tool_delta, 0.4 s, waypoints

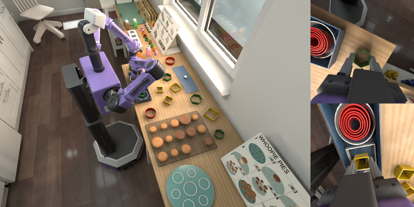R -134 1028 977, 0 100 0, 95 0 31, 39. L -206 1044 1197, -15 98 -10, -53 0 85, 49. Base. Camera 1928, 0 80 60, 100 0 0

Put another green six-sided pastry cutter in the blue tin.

R499499515500500500487 L501500500500500500486 B500500500
